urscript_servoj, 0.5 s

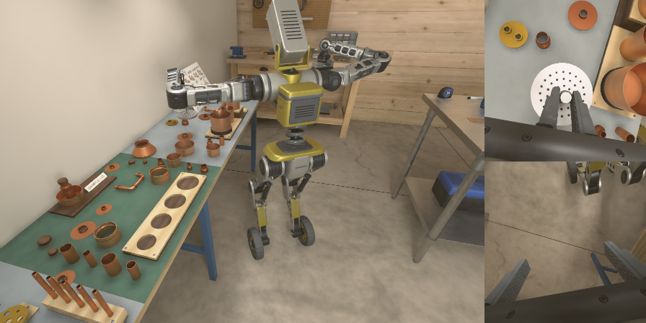R joints -4 100 31 135 -63 102 -129, 262 -307 278, 0 0 -100, 0 100 0, 110. L joints 79 102 -75 106 -78 70 -22, 376 478 202, 39 -17 -91, -42 -91 -1, 17. Torso joints 366. Base. Camera -1003 526 720, 79 -22 -57, -28 -96 -2
servoj([-0.0646, 1.7435, 0.5464, 2.3555, -1.1011, 1.7738, -2.2536]) # right
rq_move(0) # right
servoj([1.3744, 1.7858, -1.3042, 1.8581, -1.3582, 1.2189, -0.3762]) # left
rq_move(215) # left
set_torso([0.366])
set_base([0.000, 0.000, 0.0000])

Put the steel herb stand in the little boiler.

servoj([-0.0649, 1.7425, 0.5458, 2.3552, -1.1023, 1.7736, -2.2543]) # right
servoj([1.3786, 1.7293, -1.1946, 2.1526, -1.2893, 1.3024, -0.3709]) # left
rq_move(242) # left
